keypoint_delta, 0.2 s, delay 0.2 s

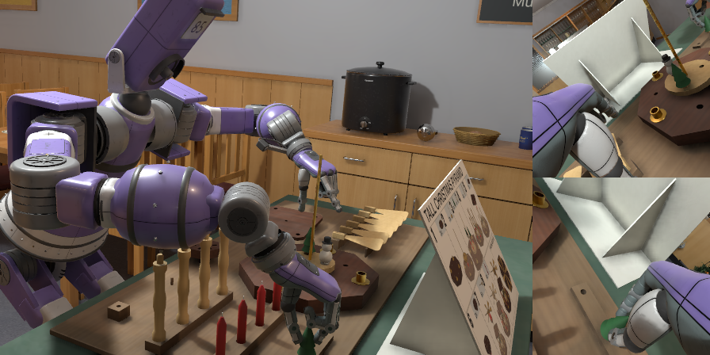R 90 428 738, 1 100 0, 100 -1 5, 6, tips 15 31 124, 15 61 126, 6 44 75, -10 40 66. L 148 377 1223, 17 97 -19, -65 26 72, 72, tips 15 12 123, 15 -106 124, 6 -44 74, -10 -40 66. Base. Camera 485, 2 25 97, 100 -6 0

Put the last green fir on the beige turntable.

R500496500506500500494500500t500507498i501494498m500500497r500500497 Lt500500500i500500500m500500500r500500500 B500500500
